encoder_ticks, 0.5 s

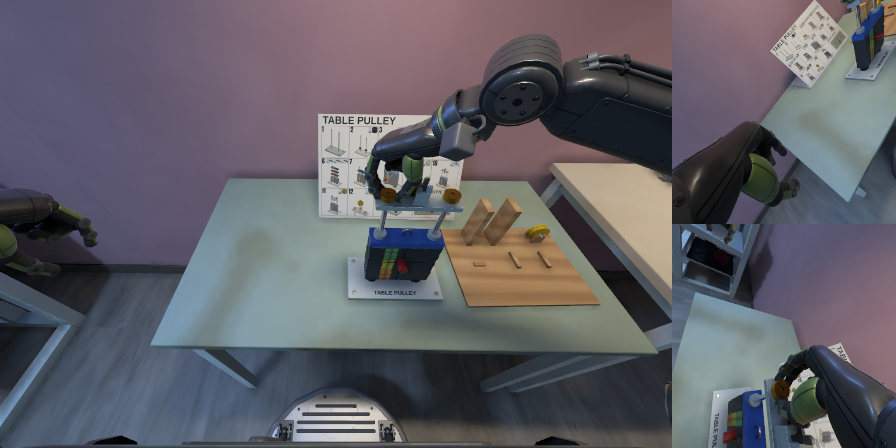R joints 105 49 -86 117 96 -63 17, 424 -90 294, 0 0 -100, 59 81 1, 18, tips 9 30 124, 24 63 125, 7 64 125, -10 41 58, -21 40 53. L joints 59 117 -49 126 117 -55 -14, 311 396 276, 0 -1 -100, -90 43 -1, 23, tips 15 -20 125, 15 -74 125, 6 -43 74, -10 -40 66, -21 -39 60. Torso joints 338. Base. Head 0 49. Camera 98 1 584, 66 0 -75, 0 -100 0
3247,2610,1070,3377,3140,1327,2239,18,9,30,124,24,63,125,7,64,125,-10,41,58,-21,40,53,2717,3382,1488,3480,3382,1418,1891,23,15,-20,125,15,-74,125,6,-43,74,-10,-40,66,-21,-39,60,338,0,0,2048,2049,2601

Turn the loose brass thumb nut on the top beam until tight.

3266,2604,1056,3401,3081,1312,2364,3,23,58,113,22,53,121,6,50,119,-10,42,56,-22,42,51,2717,3382,1488,3480,3382,1418,1891,23,15,-20,125,15,-74,125,6,-43,74,-10,-40,65,-21,-39,60,338,0,0,2048,2049,2601
